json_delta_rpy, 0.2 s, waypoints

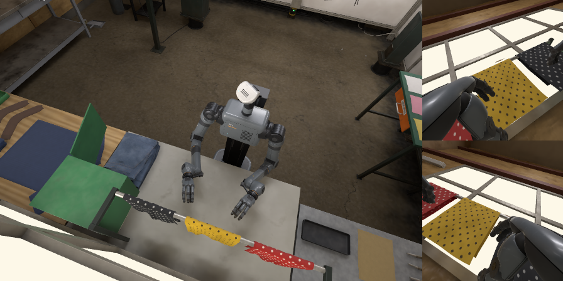R 647 -119 1095, 87 41 -27, 24 11 96, 72, tips 16 2 123, 28 91 124, 6 91 124, -17 91 121. L 620 139 1098, 88 -30 -36, -34 10 -93, 72, tips 17 -3 123, 28 -91 125, 6 -91 125, -17 -91 121. Base. Camera 922 53 2290, -49 -15 -86, -37 93 5

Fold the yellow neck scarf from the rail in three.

{"right": {"position": {"x": 5.2, "y": 10.2, "z": -2.4}, "rotation": {"roll": 1.5, "pitch": -2.7, "yaw": 3.0}, "thumb": {"thumb_x": 0.1, "thumb_y": 0.0, "thumb_z": 0.0}, "index": {"index_x": -0.3, "index_y": 0.2, "index_z": 0.0}, "middle": {"middle_x": 0.0, "middle_y": 0.1, "middle_z": 0.0}, "ring": {"ring_x": 0.3, "ring_y": 0.2, "ring_z": 0.0}}, "left": {"position": {"x": 7.8, "y": 2.8, "z": -3.0}, "rotation": {"roll": -1.4, "pitch": -4.5, "yaw": -2.4}, "thumb": {"thumb_x": 0.1, "thumb_y": 0.3, "thumb_z": 0.0}, "index": {"index_x": -0.4, "index_y": -0.2, "index_z": 0.0}, "middle": {"middle_x": 0.0, "middle_y": -0.2, "middle_z": 0.0}, "ring": {"ring_x": 0.4, "ring_y": -0.2, "ring_z": 0.0}}}
